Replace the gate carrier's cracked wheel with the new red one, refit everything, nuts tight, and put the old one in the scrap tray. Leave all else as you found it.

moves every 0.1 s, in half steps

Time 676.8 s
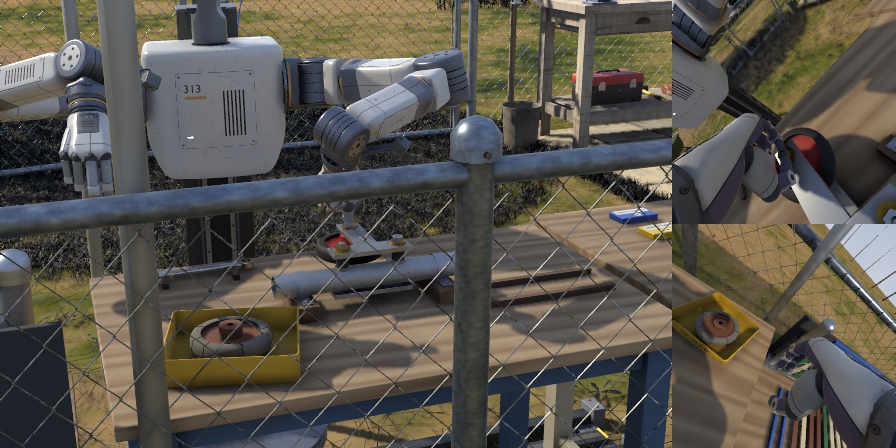C518 R409605608500600500517500401045t515517624i524576626m506577625r490540566l479539559e333578670 L505636661499600500495500400005t518467606i518440608m507455562r490458556l478458551e549574697

L502500502500606498500e461442482
L502500502500560498500
hold
hold
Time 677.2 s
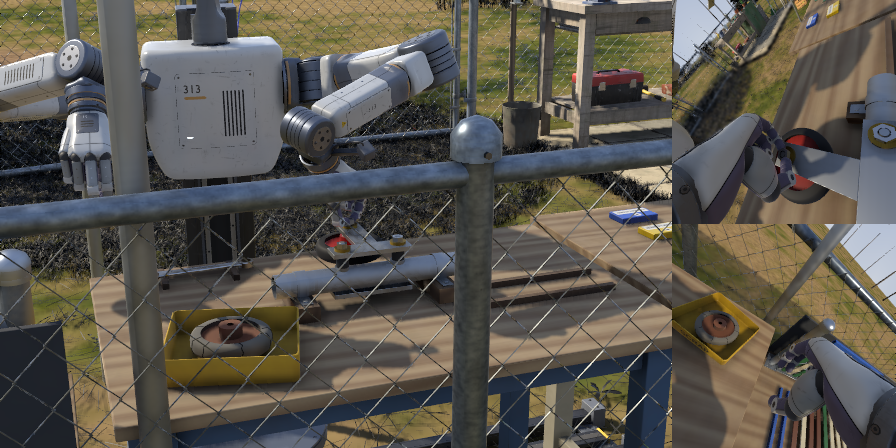C518 R409605607500600500517500401045t515517624i524576626m506577625r490540566l479539559e333578670 L505636661500600501449500414005t518467606i518440608m507455562r490458556l478458551e544567695

hold
L500498500498494500500t500497498i501504498
L500498498498482500500t500499500i500501500
L500498498500442500500t500502500i500498500
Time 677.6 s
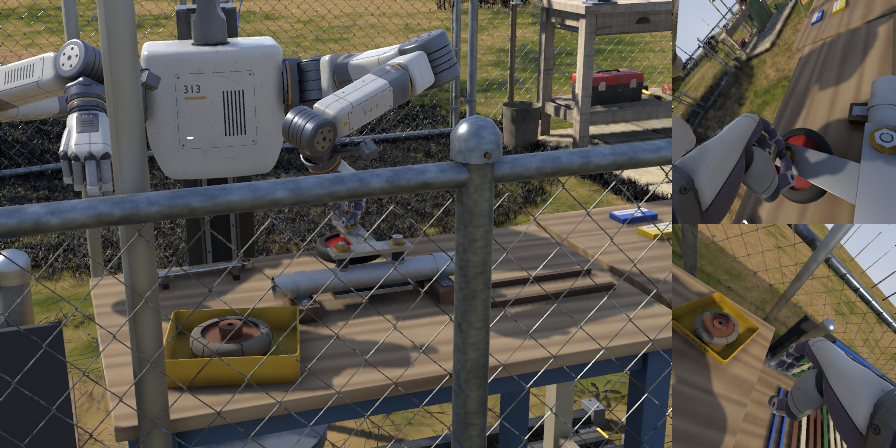C518 R409605607500600500517500401045t515517624i524576626m506577625r490540566l479539559e333578670 L505636661500600500453500412005t518467606i518440608m507455562r490458556l478458551e544567695

L500500498500400500500t500505501i500496500e525514517
L500500498500374500500
L500500496500368500500e550510546
L502500498500366502500t500500499e559506559
